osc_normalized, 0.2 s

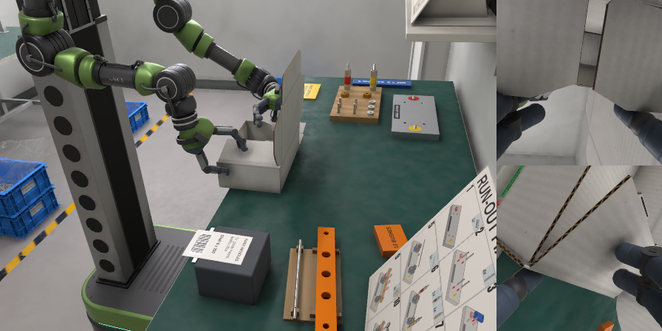R 428 -185 885, 58 40 -71, 43 58 69, 55, tips 0 -37 146, 12 36 147, -12 34 146. L 470 46 880, 12 -98 -16, 99 14 -8, 55, tips 0 37 146, 12 -36 147, -12 -34 146. Base. Camera 780 -1059 1417, -29 81 -51, 95 30 -7

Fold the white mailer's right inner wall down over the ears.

[0.002, 0.023, -0.020, -0.167, 0.017, 0.138, 0.43, 0.000, 0.001, -0.003, 0.000, -0.004, 0.000, 0.000, -0.002, 0.000, 0.000, 0.000, 0.000, 0.000, 0.000, 0.000, 0.16, 0.000, 0.000, 0.000, 0.000, 0.000, 0.000, 0.000, 0.000, 0.000, 0.000, 0.000, 0.000]
